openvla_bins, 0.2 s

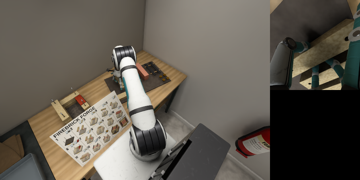R -142 -92 1153, 0 61 80, 87 -39 30, 48, tips 0 -30 146, 112 -37 130, 18 27 146, -18 27 146, -111 -37 130. Base. Camera 900, 0 -61 -80

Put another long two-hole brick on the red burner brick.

124 125 119 128 127 127 53 128 128 128 128 128 128 128 128 128 128 128 128 128 128 128 128 128 128
